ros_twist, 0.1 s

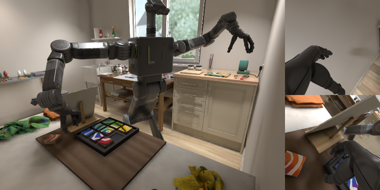R 126 -577 79, 1 0 -100, -77 64 -1, 58, tips 15 10 125, 24 83 125, 7 83 125, -10 41 65, -21 39 59. L 361 396 432, 1 0 -100, -100 0 -1, 96, tips 15 12 123, 21 -106 124, 4 -106 125, -13 -107 122, -28 -104 102. Base. Camera 898 -575 470, -83 46 -31, 49 87 -2

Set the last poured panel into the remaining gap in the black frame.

right_twist: {linear: {x: -0.022, y: -0.089, z: -0.002}, angular: {x: 0.01, y: -0.01, z: -1.30}}
right_gripper: {position: 0.059}
right_thumb: {thumb_x: 0.000, thumb_y: 0.000, thumb_z: 0.000}
right_index: {index_x: 0.000, index_y: 0.000, index_z: 0.000}
right_middle: {middle_x: 0.000, middle_y: 0.000, middle_z: 0.000}
right_ring: {ring_x: 0.000, ring_y: -0.011, ring_z: 0.008}
right_little: {little_x: 0.000, little_y: 0.000, little_z: 0.000}
left_twist: {linear: {x: 0.000, y: 0.000, z: 0.000}, angular: {x: 0.00, y: 0.00, z: 0.00}}
left_gripper: {position: 0.096}
left_thumb: {thumb_x: 0.000, thumb_y: 0.000, thumb_z: 0.000}
left_index: {index_x: 0.000, index_y: 0.000, index_z: 0.000}
left_middle: {middle_x: 0.000, middle_y: 0.000, middle_z: 0.000}
left_ring: {ring_x: 0.000, ring_y: 0.000, ring_z: 0.000}
left_little: {little_x: 0.000, little_y: 0.000, little_z: 0.000}
cmd_vel: {linear: {x: 0.000, y: 0.000}, angular: {z: 0.00}}
